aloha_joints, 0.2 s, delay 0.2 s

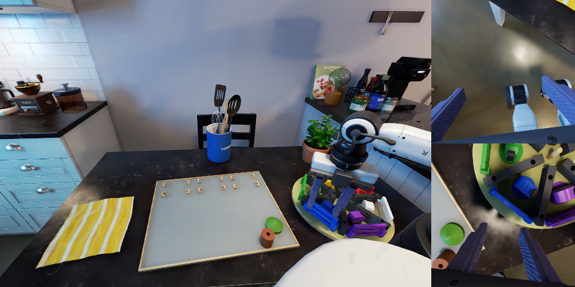R joints 94 127 -90 128 -91 93 71, 181 -519 104, 0 -1 -100, -94 -34 1, 53. L joints 104 48 -87 114 104 -98 67, 396 194 200, 0 0 -100, 0 -100 0, 128. Torso joints 302. Base. Head -42 31. Camera 137 -60 525, 64 -57 -51, -67 -74 0
[1.821, 0.846, -1.526, 1.998, 1.820, -1.711, 1.174, 1.00, 1.637, 2.211, -1.579, 2.231, -1.587, 1.631, 1.244, 0.42, 0.302, 0.000, 0.000, 0.000, -0.734, 0.540]

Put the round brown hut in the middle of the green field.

[1.818, 0.847, -1.528, 2.000, 1.817, -1.707, 1.174, 1.00, 1.639, 1.995, -1.609, 2.403, -1.576, 1.609, 1.633, 0.42, 0.304, 0.000, 0.000, 0.000, -0.734, 0.540]
